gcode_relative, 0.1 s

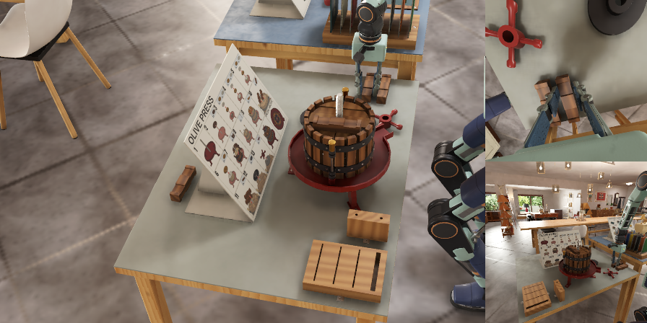R 424 -71 33, 0 0 -100, 100 0 0, 33. Base. Camera 270 1527 1274, 25 -68 -69, -96 -26 -9

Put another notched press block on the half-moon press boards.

G91 G1 X-0.4 Y0.1 Z0.2 A0.0 B0.0 C0.0 S0.4
